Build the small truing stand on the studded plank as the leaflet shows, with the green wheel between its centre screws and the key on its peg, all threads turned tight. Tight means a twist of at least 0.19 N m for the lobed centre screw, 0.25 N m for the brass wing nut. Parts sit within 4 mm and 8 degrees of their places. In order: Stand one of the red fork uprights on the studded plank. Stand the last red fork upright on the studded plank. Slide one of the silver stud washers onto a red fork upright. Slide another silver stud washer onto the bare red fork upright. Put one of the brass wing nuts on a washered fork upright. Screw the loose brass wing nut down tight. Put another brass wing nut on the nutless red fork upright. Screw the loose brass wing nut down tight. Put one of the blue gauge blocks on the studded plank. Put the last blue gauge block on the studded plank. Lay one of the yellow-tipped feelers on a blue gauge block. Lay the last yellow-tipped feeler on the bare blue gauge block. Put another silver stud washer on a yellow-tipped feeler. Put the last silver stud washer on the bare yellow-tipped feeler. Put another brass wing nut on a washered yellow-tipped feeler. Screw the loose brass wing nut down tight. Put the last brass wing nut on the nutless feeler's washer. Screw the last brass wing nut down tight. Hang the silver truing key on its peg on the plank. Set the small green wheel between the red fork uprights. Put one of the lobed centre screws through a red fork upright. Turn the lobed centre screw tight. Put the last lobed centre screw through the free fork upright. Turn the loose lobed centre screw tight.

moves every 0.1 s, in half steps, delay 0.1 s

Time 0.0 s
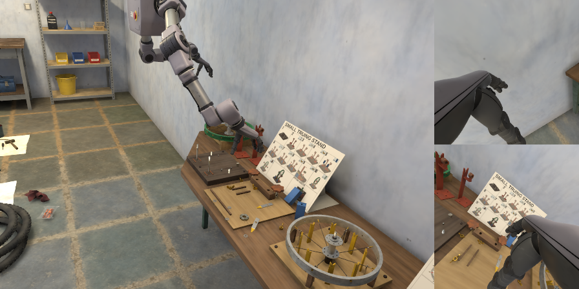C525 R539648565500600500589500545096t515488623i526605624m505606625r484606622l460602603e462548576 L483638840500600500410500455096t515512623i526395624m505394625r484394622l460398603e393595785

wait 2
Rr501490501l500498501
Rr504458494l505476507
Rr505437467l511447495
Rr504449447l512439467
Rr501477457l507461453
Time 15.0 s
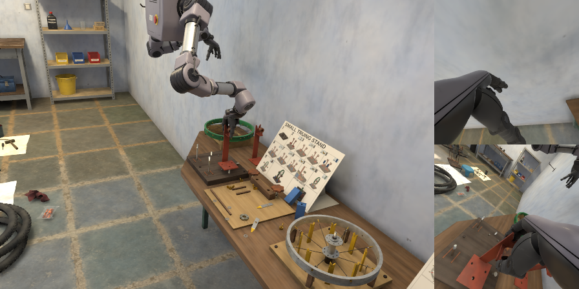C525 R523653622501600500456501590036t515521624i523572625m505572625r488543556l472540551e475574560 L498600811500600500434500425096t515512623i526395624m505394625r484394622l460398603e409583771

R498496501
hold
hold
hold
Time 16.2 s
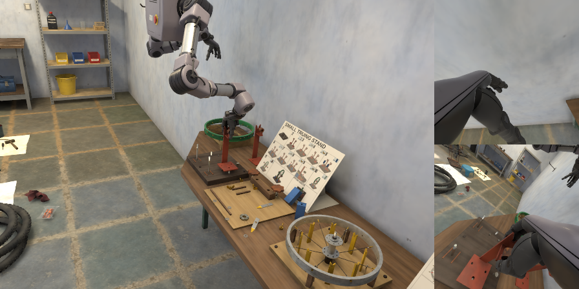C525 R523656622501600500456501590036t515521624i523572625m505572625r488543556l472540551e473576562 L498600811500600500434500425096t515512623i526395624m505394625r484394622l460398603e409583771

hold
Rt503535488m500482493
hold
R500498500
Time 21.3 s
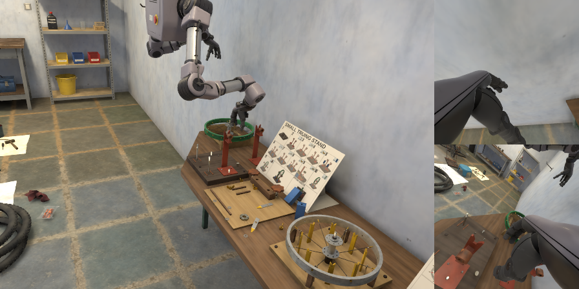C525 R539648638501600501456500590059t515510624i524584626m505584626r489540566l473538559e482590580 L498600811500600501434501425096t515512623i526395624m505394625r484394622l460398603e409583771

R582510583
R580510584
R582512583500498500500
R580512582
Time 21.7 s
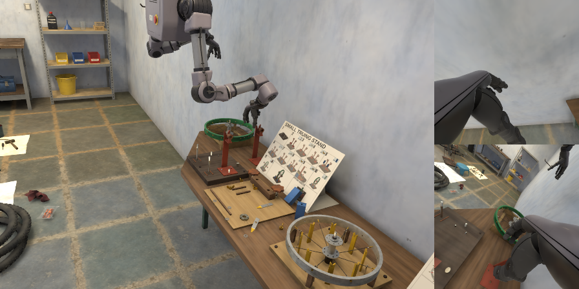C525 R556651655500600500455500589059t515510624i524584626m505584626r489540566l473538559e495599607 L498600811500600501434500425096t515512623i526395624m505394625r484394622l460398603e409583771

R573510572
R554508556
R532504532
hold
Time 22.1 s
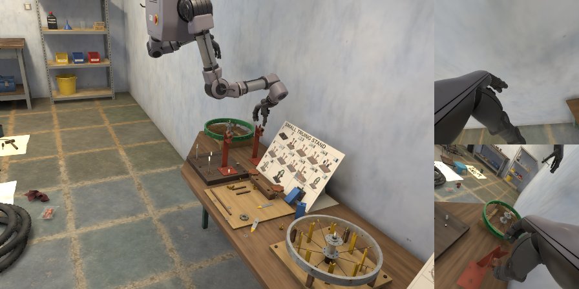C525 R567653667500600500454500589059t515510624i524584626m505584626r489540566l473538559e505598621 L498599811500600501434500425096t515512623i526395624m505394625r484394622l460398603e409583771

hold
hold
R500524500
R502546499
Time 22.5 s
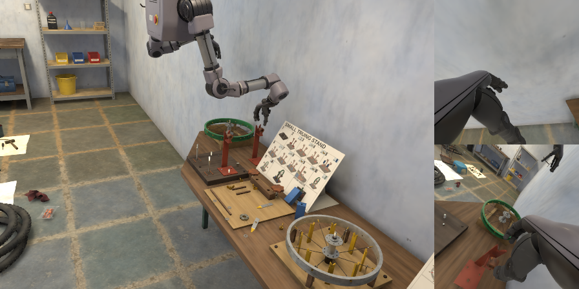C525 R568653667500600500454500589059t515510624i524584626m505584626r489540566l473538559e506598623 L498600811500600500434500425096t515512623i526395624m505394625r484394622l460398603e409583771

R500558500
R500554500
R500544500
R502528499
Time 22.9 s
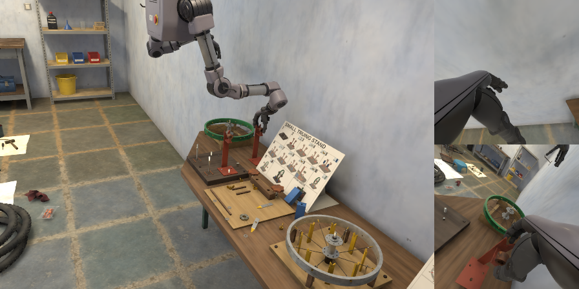C525 R568665667500600500454500589059t515510624i524584626m505584626r489540566l473538559e508597625 L498600811500600500434500425096t515512623i526395624m505394625r484394622l460398603e409583771

R502520499
R499516498
R498514501
R500508500
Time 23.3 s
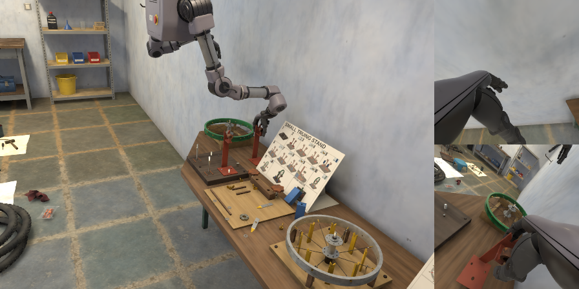C525 R568669667500600500454500589059t515510624i524584626m505584626r489540566l473538559e509597626 L498600811500600500434500425096t515512623i526395624m505394625r484394622l460398603e409583771

R500504500
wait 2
Rt500504500i500497500m500496500
Rt500506500i500496500m500495500
Ri500495500m500495500
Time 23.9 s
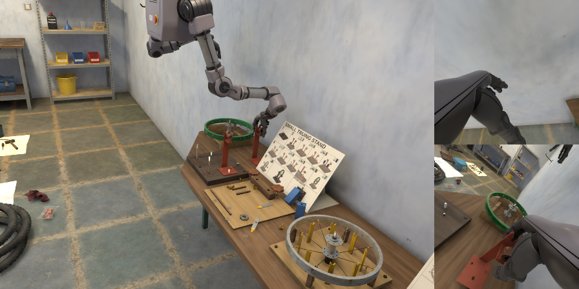C525 R568669667500600500454500589058t515511624i524583626m505583626r489540566l473538559e509597626 L498600811500600500434500425096t515512623i526395624m505394625r484394622l460398603e409583771

Rt500504500i500495500m500495500
Rt500504500i500495500m500495500
Ri500495500m500495500
Rt500504500i499494500m500494500
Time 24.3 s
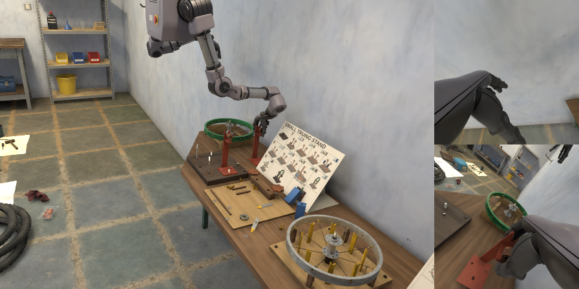C525 R568669667500600500454500589044t515518624i523576626m505576626r489540566l473538559e509597626 L498600811500600500434500425096t515512623i526395624m505394625r484394622l460398603e409583771

Rt500504500i499494500m500499500
Rt500500501i500500499
Rt501512498i500493499m500493498r500500499l500500499
Rt502525493i499487497m500486495r500500497l500500497
Rt503535488i498481495m500481493
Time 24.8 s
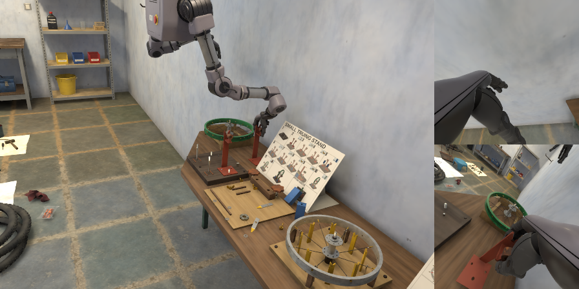C525 R568669667500600500454500589038t515521625i523574625m505574626r489540565l473538559e509597626 L498600811500600500434500425096t515512623i526395624m505394625r484394622l460398603e409583771

R502496499t503533488r500500497
R500488500t504534488i498480495m500480493r500500497l500500498
R500474500l500500498
R501458502r500500497l500500498
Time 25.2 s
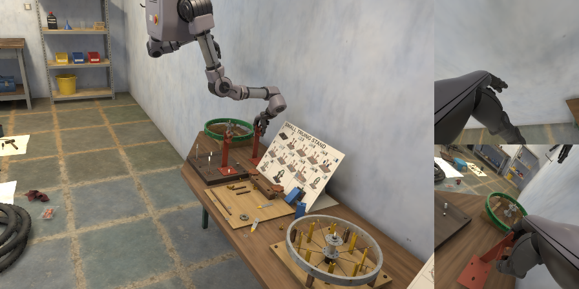C525 R568669667500600500454500589036t515522624i523573625m505573625r489540562l473538556e509597626 L498600811500600500434500425096t515512623i526395624m505394625r484394622l460398603e409583771

R503456501m500482494r500501497l500500498
hold
Rr500501498l500501498
hold
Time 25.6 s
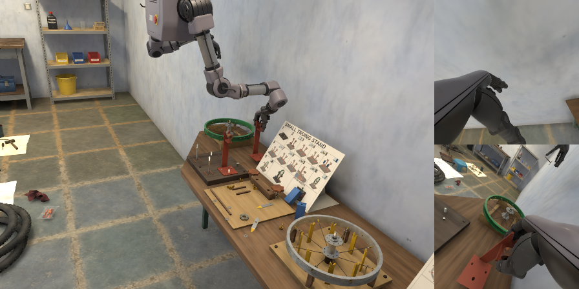C525 R568662667501600500454500589036t515521624i523572625m505572625r488541558l473538554e507597624 L498600811500600500434500425096t515512623i526395624m505394625r484394622l460398603e409583771

Rr500501498l500501498
hold
R500494500
R496488500t504535487r500501499l500501499
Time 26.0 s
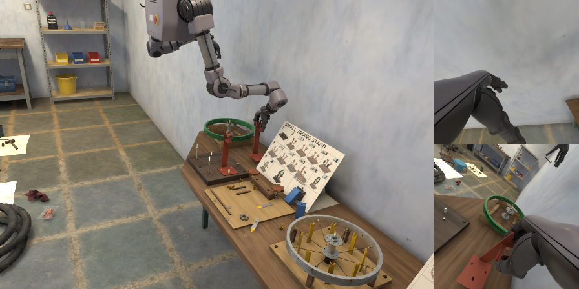C525 R568662667500600500454500589036t515521624i523572625m505573626r488542556l473539551e507597624 L498600811500600500434500425096t515512623i526395624m505394625r484394622l460398603e409583771

R490480498
R480466496
R472448491
R464430479
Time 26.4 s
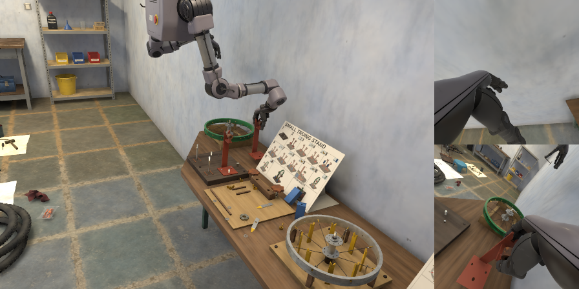C525 R565657666500600500454500589036t515521624i523572626m505573626r488543555l472540551e503599621 L498600811500600500434500425096t515512623i526395624m505394625r484394622l460398603e409583771

R461418467
R465414452
R471412441
R480416428
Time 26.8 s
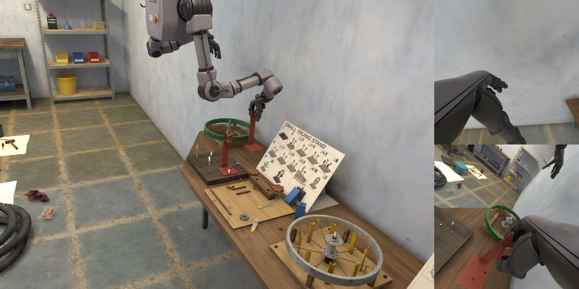C525 R558644660501600500455500589036t515521624i523572626m505573626r488543555l472540551e497599612 L498600811500600500434500425096t515512623i526395624m505394625r484394622l460398603e409583771

R487424423
R494438428
R497452440
R500468461
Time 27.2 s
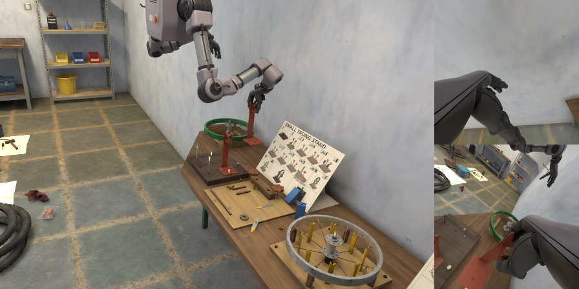C525 R555628644501600500454501589036t515521624i523572626m505573626r488543555l472540551e501588581 L498600811500600500434500425096t515512623i526395624m505394625r484394622l460398603e409583771

R503480477
R502490490
hold
hold
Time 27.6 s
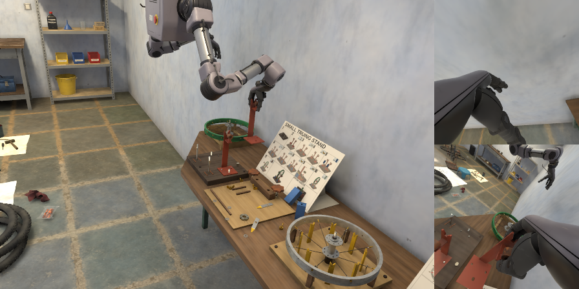C525 R555624640500600500454500589036t515521624i523572626m505573626r488543555l472540551e503584575 L498600811500600500434500425096t515512623i526395624m505394625r484394622l460398603e409583771

hold
B499504500
B497514500
B493528500
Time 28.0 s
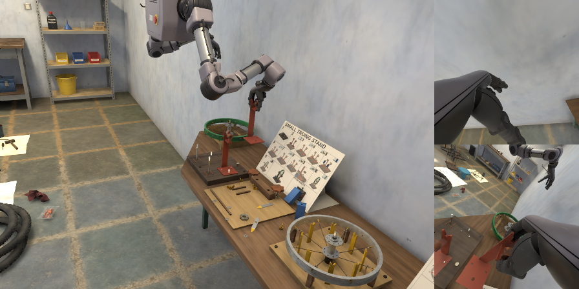C525 R555624640500600500454500589036t515521624i523572626m505573626r488543555l472540551e502584575 L498600811500600500434500425096t515512623i526395624m505394625r484394622l460398603e408583771

R497498503 B489541500
B487552500
B485559500
B485562500
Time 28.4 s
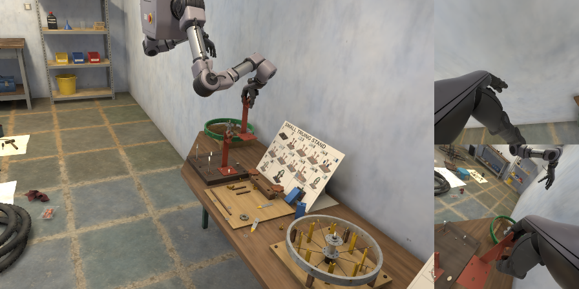C525 R542624654500600500454500589036t515521624i523572626m505573626r488543555l472540551e488583591 L486600825500600500434500425096t515512623i526395624m505394625r484394622l460398603e394583788

B485561500
B486556500
B488547500
B491534500
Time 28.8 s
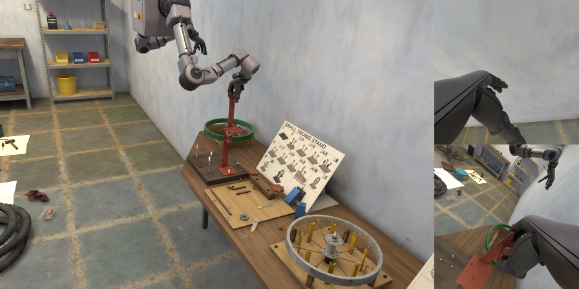C525 R528624672500600500454500589036t515521624i523572626m505573626r488543555l472540551e476584606 L471599843500600500434500425096t515512623i526395624m505394625r484394622l460398603e382583802

B495520500
hold
hold
hold
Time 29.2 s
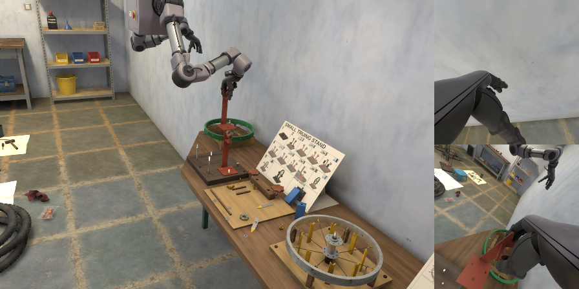C525 R520625680500600500454500589036t515521624i523572626m505573626r488543555l472540551e469584614 L464599851500600500434500425096t515512623i526395624m505394625r484394622l460398603e375583810

hold
hold
hold
hold
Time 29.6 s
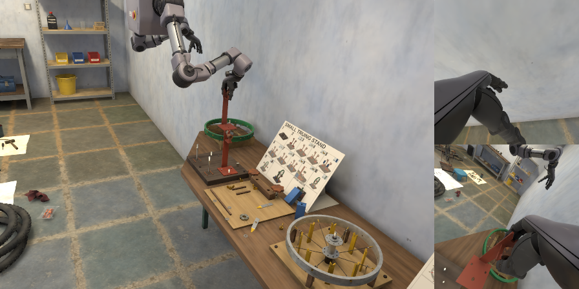C525 R521624679500600500454500589036t515521624i523572626m505573626r488543555l472540551e469584613 L464600850500600500434500425096t515512623i526395624m505394625r484394622l460398603e375583810

R500502500e501504497 L500506500e500506500
R500516500t505535488m500481493l500501500e501518497 L500520500e500520500
R500534500e502536499 L500538500e499536498
R500548500e499546503 L500552500e500548496
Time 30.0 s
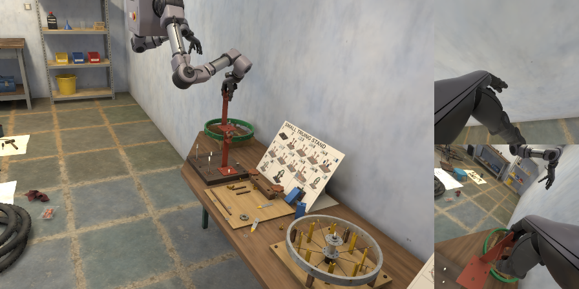C525 R521627679500600500454500589036t515521624i523572626m505573626r488543555l472540551e469585614 L464602850500600500434500425096t515512623i526395624m505394625r484394622l460398603e375584810

R502552499e498550505 L500556500e501552493
R502548499e499546503 L500552500e500548496
R502542499e500544500 L502546499e501546497
R500538500e501540497 L500540500e500542500
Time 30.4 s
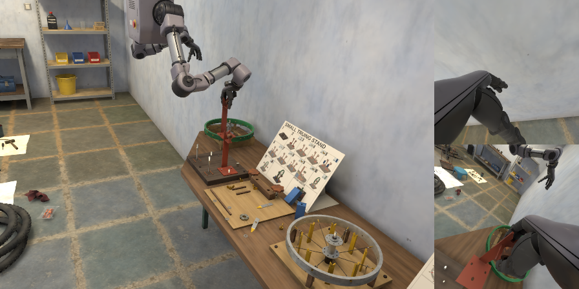C525 R521639679500600500454500589036t515521624i523572626m505572626r488543555l472541551e468597615 L464614850500600500434500425096t515512623i526395624m505394625r484394622l460398603e375597809

R500536500e503540497 L500538500e501542502
R500532500e504538494 L500536500e500540504
R502524499e508532490 L502528499e500536509
L502514499
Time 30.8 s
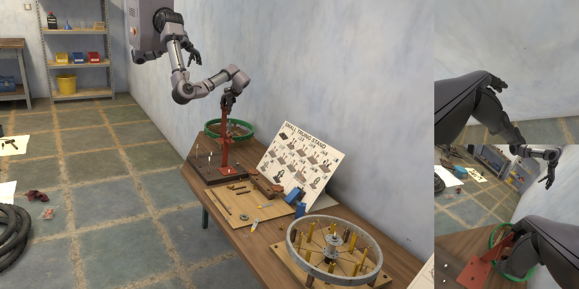C525 R521646679500600500454500589036t516521624i523572626m505572626r488543555l472541551e469605614 L464622850500600500434500425096t515512623i526395624m505394625r484394622l460398603e375605809

hold
R501496502
hold
L500500500
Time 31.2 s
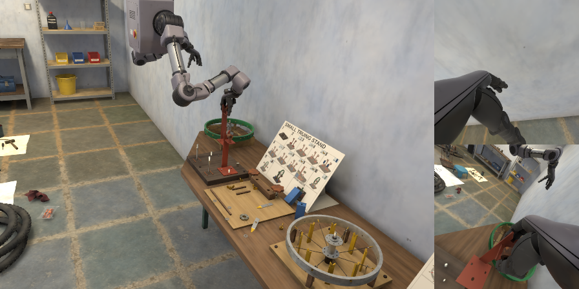C525 R521647679500600500454500589036t515521624i523572626m505572626r488543555l472541551e469606614 L464622850500600500434500425096t515512623i526395624m505394625r484394622l460398603e375605810

R500496500500502500500
R499496498500506500500
R498498495500514500500
R498500490500528500500
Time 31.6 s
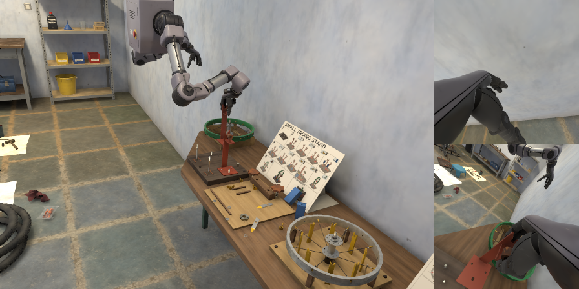C525 R521647679500600500459500591036t515521624i523572626m505572626r488543555l472541551e468604611 L464622850500600500434500425096t515512623i526395624m505394625r484394622l460398603e375605810

R494500487500540500500
R493500485500550500500
R493500484500554500500
R492500482500558500500
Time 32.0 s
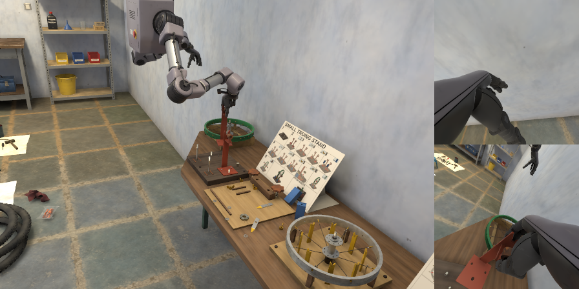C525 R520647676500600500485500599036t516521624i523572626m505572626r488543555l472541551e465598603 L464622850500600500434500425096t515512623i526395624m505394625r484394622l460398603e375605810

R492500482500560500500
R492500482500560500500
R493500484501558497500
R493500484501560497500
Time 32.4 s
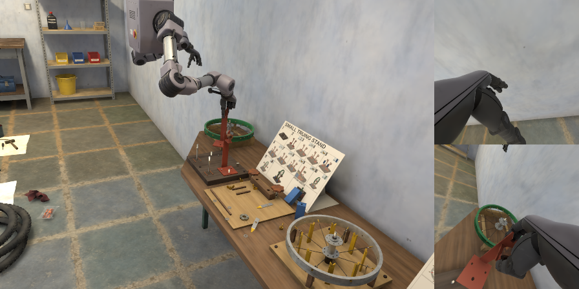C525 R518648672499600500526501597036t516521624i523572626m505572626r488543555l472541551e458588593 L464622850500600500434500425096t515512623i526395624m505394625r484394622l460398603e375605810

R490500483499562498500
R491500484500558500500t503535488
R493500484500560500500
R492500482499560498500
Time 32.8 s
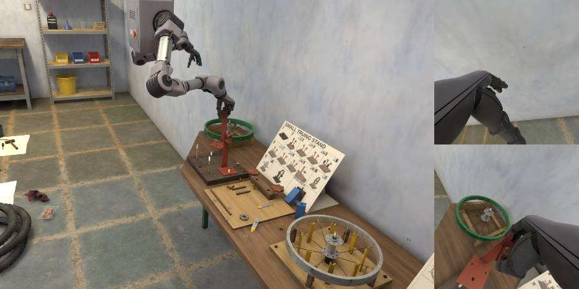C525 R516649669499600500563500577036t515521624i523572626m505572626r488543555l472541551e445591593 L464622850500600500434500425096t515512623i526395624m505394625r484394622l460398603e375605810

R492500482497560499500
R492500482497558499500
R493500484498560501500
R492500482500562500500
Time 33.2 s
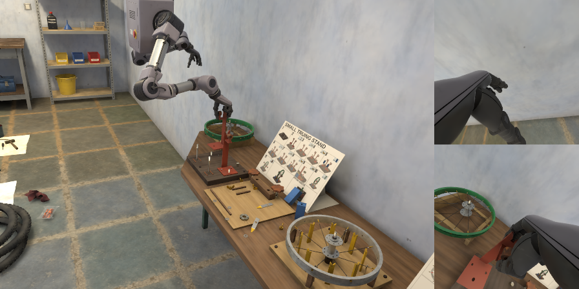C525 R515649666500600500589500545036t515521624i523572626m505572626r488543555l472541551e428600605 L464622850500600500434500425096t515512623i526395624m505394625r484394622l460398603e375605810

R492502482500560500500
R493500481497560499500
R492500482498560501500
R493500484498560501500
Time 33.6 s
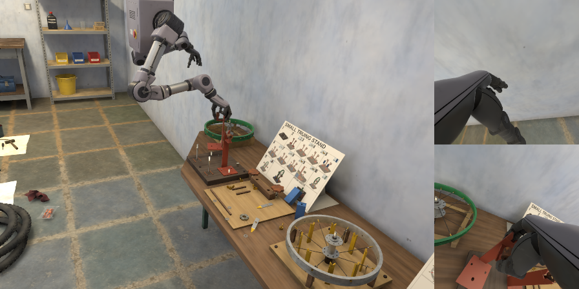C525 R513650662500600501600500499036t515521624i523572626m505572626r488543555l472541551e414610628 L464622850500600500434500425096t515512623i526395624m505394625r484394622l460398603e375605810

R492502482498560501500
R493500484498560501500
R492500482498560501500
R492500482498560501500
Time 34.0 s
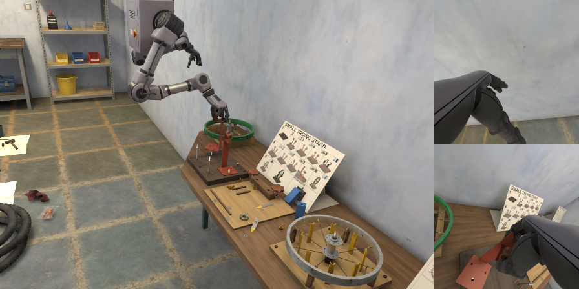C525 R511650658500600501591500458036t515521624i523572626m505572626r488543555l472541551e411614643 L464622850500600500434500425096t515512623i526395624m505394625r484394622l460398603e375605810

R492500482498560501500
R493500484498560501500
R493500484498560501500
R493502485498552501500
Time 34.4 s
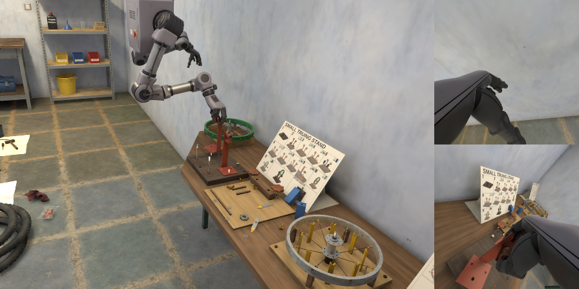C525 R509651655500600501566500425036t515521624i523572626m505572626r488543555l472541551e415617651 L464622850500600500434500425096t515512623i526395624m505394625r484394622l460398603e375605810

R493504485498544501500
R495504489499532503500
R498504495501522502500
R499504498
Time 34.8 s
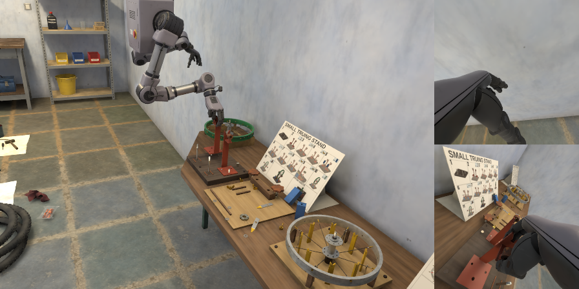C525 R508653652500600501546501411036t515521624i523572626m505572626r488543555l472541551e419618653 L464622850500600500434500425096t515512623i526395624m505394625r484394622l460398603e375605810

hold
hold
hold
hold
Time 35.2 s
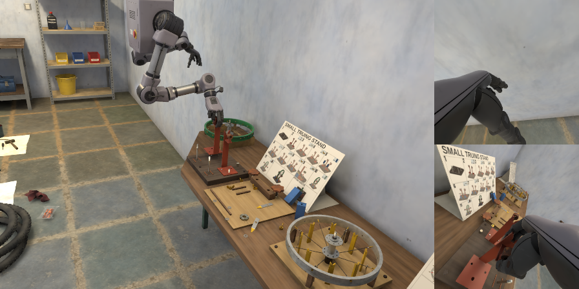C525 R508653652500600501544501410036t515521624i523572626m505572626r488543555l472541551e419619653 L464622850500600500434500425096t515512623i526395624m505394625r484394622l460398603e375605810

hold
R502498499
hold
hold
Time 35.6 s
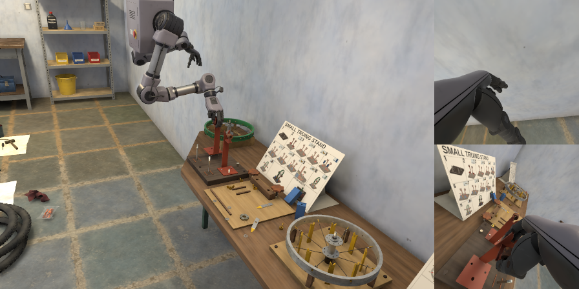C525 R508653652500600501544501410036t515521624i523572626m505572626r488543555l472541551e419619653 L464622850500600500434500425096t515512623i526395624m505394625r484394622l460398603e375605810

R501496497
R501498497
R501500497
R501504497
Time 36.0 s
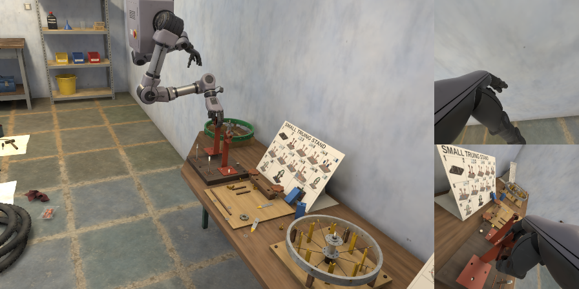C525 R508654652500600501544501410036t515521624i523572626m505572626r488543555l472541551e419619652 L464622850500600500434500425096t515512623i526395624m505394625r484394622l460398603e375605810

R501506497
R501504497
R501502497
hold
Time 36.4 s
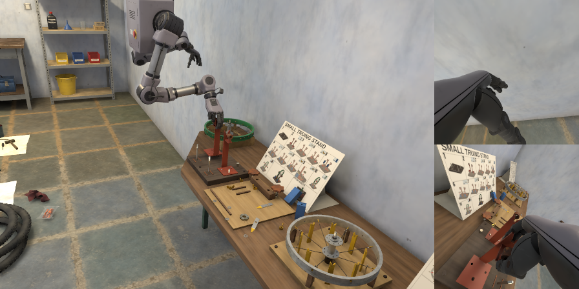C525 R508655651500600501544501410036t515521624i523572626m505572626r488543555l472541551e419618651 L464622850500600500434500425096t515512623i526395624m505394625r484394622l460398603e375605810

hold
hold
R501498502
R501500502
R500500500
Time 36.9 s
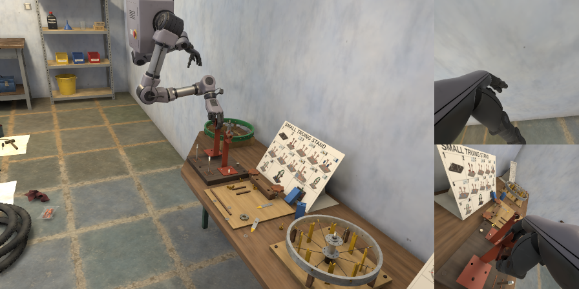C525 R508656652500600501544501410036t515521624i523572626m505572626r488543555l472541551e419618651 L464622850500600500434500425096t515512623i526395624m505394625r484394622l460398603e375605810

R500500500
R502502499
hold
R502500499
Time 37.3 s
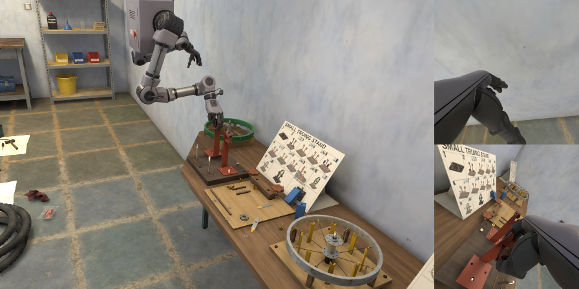C525 R508657652500600501544501410036t515521624i523572626m505572626r488543555l472541551e419618651 L464622850500600500434500425096t515512623i526395624m505394625r484394622l460398603e375605810

R500498500
hold
hold
R500502500
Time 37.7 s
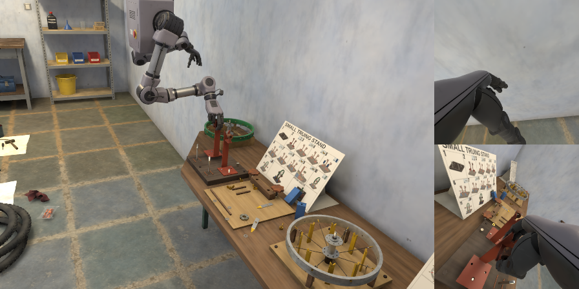C525 R508657652500600501544501410036t515521624i523572626m505572626r488543555l472541551e419618651 L464622850500600500434500425096t515512623i526395624m505394625r484394622l460398603e375605810

R500510500
R500514500
R502512499
hold
